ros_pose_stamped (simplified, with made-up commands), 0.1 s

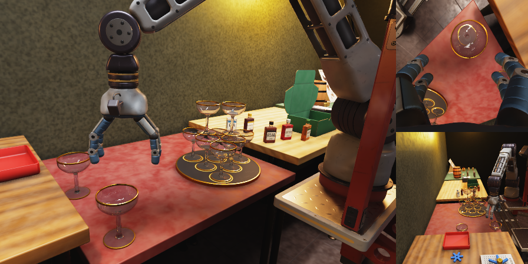R 601 509 195, 0 -1 -100, 60 80 -1, 110, tips 18 -63 147, 18 63 147, -18 63 147, -18 -63 147. Camera 100 741 412, 72 -63 -28, -65 -76 5
pose: {position: {x: 0.6007, y: 0.5090, z: 0.1949}, orientation: {x: 0.317, y: 0.949, z: -0.004, w: 0.001}}
gripper: {position: 0.1097}
thumb: {thumb_x: 0.0184, thumb_y: -0.0631, thumb_z: 0.1468}
index: {index_x: 0.0184, index_y: 0.0626, index_z: 0.1469}
middle: {middle_x: -0.0184, middle_y: 0.0628, middle_z: 0.1468}
ring: {ring_x: -0.0184, ring_y: -0.0632, ring_z: 0.1470}

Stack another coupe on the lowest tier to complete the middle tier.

pose: {position: {x: 0.5896, y: 0.5344, z: 0.1709}, orientation: {x: 0.341, y: 0.940, z: -0.001, w: -0.001}}
gripper: {position: 0.1100}
thumb: {thumb_x: 0.0182, thumb_y: -0.0639, thumb_z: 0.1468}
index: {index_x: 0.0184, index_y: 0.0629, index_z: 0.1468}
middle: {middle_x: -0.0184, middle_y: 0.0639, middle_z: 0.1467}
ring: {ring_x: -0.0184, ring_y: -0.0635, ring_z: 0.1469}
